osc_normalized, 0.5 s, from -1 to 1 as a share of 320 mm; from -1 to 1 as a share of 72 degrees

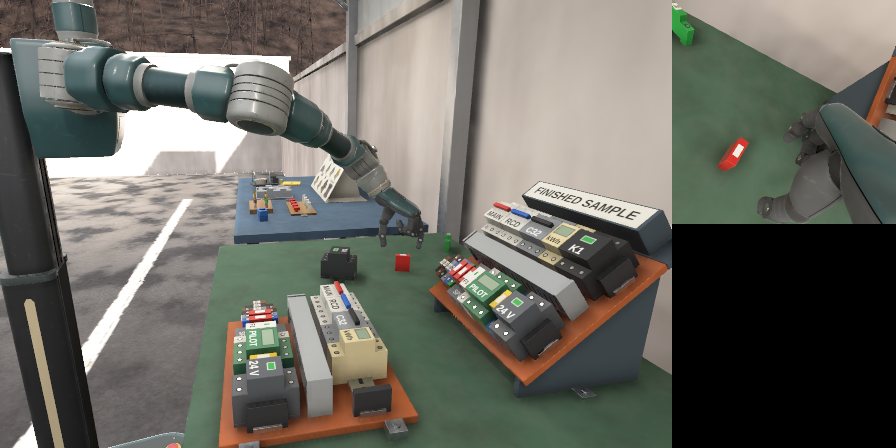R 699 -228 88, -1 0 -100, 88 -48 -1, 45, tips 15 5 125, 15 88 125, 6 43 74, -10 40 66, -21 39 59. Base. Camera 209 -1037 390, 36 90 -27, 93 -37 0

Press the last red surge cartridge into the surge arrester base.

[0.065, 0.087, -0.044, -0.002, -0.001, -0.022, 0.05, 0.000, 0.000, 0.000, 0.000, 0.000, 0.000, 0.000, 0.000, 0.000, 0.000, 0.000, 0.000, 0.000, 0.000, 0.000, 0.000, 0.000, 0.000]
